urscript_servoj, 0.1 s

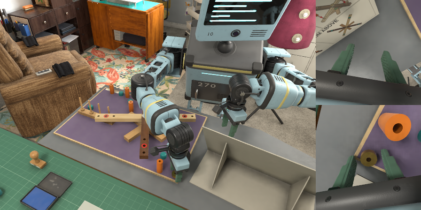R joints 124 17 -93 62 -87 89 106, 639 -126 26, 0 -1 -100, -87 -49 0, 47. L joints 133 22 -85 103 104 -97 18, 456 52 130, -1 -1 -100, -90 -44 1, 51. Torso joints 352. Base. Camera 1192 -79 798, -77 -17 -62, -22 97 1
servoj([2.1577, 0.2960, -1.6235, 1.0821, -1.5198, 1.5615, 1.8417]) # right
rq_move(146) # right
servoj([2.3259, 0.3877, -1.4788, 1.7929, 1.8121, -1.6894, 0.3116]) # left
rq_move(136) # left
set_torso([0.352])
set_base([0.000, 0.000, 0.0000])

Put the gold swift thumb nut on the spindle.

servoj([2.1584, 0.3000, -1.6237, 1.0905, -1.5228, 1.5578, 1.8466]) # right
